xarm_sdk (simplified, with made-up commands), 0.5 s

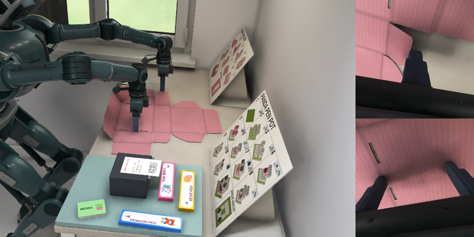R 505 -70 795, 0 0 -100, 0 100 0, 100. L 604 168 833, 2 -16 -99, -2 99 -16, 0. Base. Camera 586 -1276 1534, 6 86 -51, 100 -3 8
right.set_servo_cartesian([505.4, -70.0, 794.9, -179.9, 0.0, -179.8])
right.set_gripper_position(770)
left.set_servo_cartesian([604.3, 167.6, 833.4, -170.5, 0.8, -178.9])
left.set_gripper_position(0)
base.move(0.0, 0.0, 0.0)

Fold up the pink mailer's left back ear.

right.set_servo_cartesian([504.2, -71.0, 778.5, -179.0, -0.8, -179.4])
right.set_gripper_position(775)
left.set_servo_cartesian([604.9, 77.8, 825.7, -178.4, 0.3, -179.5])
left.set_gripper_position(2)
base.move(0.0, -0.3, -0.1)
